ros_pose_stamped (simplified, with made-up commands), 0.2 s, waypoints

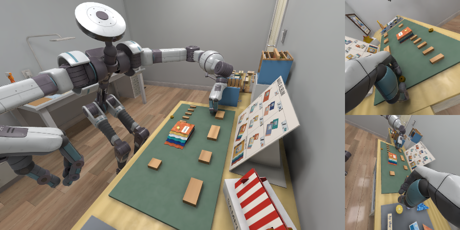R 697 -532 224, -1 0 -100, 34 94 -1, 4, tips 22 46 153, 29 71 155, 6 70 154. L 733 240 8, 0 0 -100, -24 97 0, 17, tips 24 -32 133, 26 -84 135, 9 -54 92. Camera 1048 -542 506, -54 65 -53, 80 60 -7
right_pose: {position: {x: 0.6966, y: -0.5315, z: 0.2240}, orientation: {x: -0.172, y: -0.985, z: 0.003, w: 0.006}}
right_gripper: {position: 0.0043}
right_thumb: {thumb_x: 0.0216, thumb_y: 0.0458, thumb_z: 0.1533}
right_index: {index_x: 0.0294, index_y: 0.0706, index_z: 0.1546}
right_middle: {middle_x: 0.0058, middle_y: 0.0704, middle_z: 0.1541}
left_pose: {position: {x: 0.7330, y: 0.2401, z: 0.0077}, orientation: {x: -0.122, y: 0.993, z: -0.002, w: 0.001}}
left_gripper: {position: 0.0169}
left_thumb: {thumb_x: 0.0242, thumb_y: -0.0319, thumb_z: 0.1329}
left_index: {index_x: 0.0258, index_y: -0.0843, index_z: 0.1346}
left_middle: {middle_x: 0.0088, middle_y: -0.0542, middle_z: 0.0924}

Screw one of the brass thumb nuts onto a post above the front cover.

right_pose: {position: {x: 0.6970, y: -0.5312, z: 0.2236}, orientation: {x: -0.175, y: -0.985, z: 0.003, w: 0.007}}
right_gripper: {position: 0.0036}
right_thumb: {thumb_x: 0.0214, thumb_y: 0.0455, thumb_z: 0.1535}
right_index: {index_x: 0.0294, index_y: 0.0701, index_z: 0.1547}
right_middle: {middle_x: 0.0058, middle_y: 0.0707, middle_z: 0.1545}
left_pose: {position: {x: 0.7330, y: 0.2401, z: 0.0054}, orientation: {x: -0.117, y: 0.993, z: -0.001, w: 0.001}}
left_gripper: {position: 0.0123}
left_thumb: {thumb_x: 0.0242, thumb_y: -0.0359, thumb_z: 0.1334}
left_index: {index_x: 0.0260, index_y: -0.0801, index_z: 0.1354}
left_middle: {middle_x: 0.0088, middle_y: -0.0541, middle_z: 0.0918}
